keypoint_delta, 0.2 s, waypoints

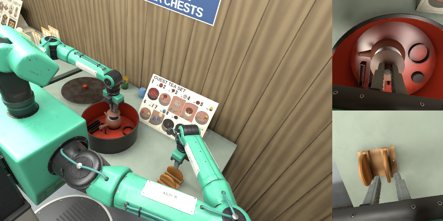R 176 799 554, -1 100 0, 58 0 82, 28. L -174 804 874, 0 100 0, 82 0 -57, 14. Base. Camera 929, 10 66 75, 99 -15 0

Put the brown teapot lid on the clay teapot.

R500500500 L500511500490499508512499493 B500500500
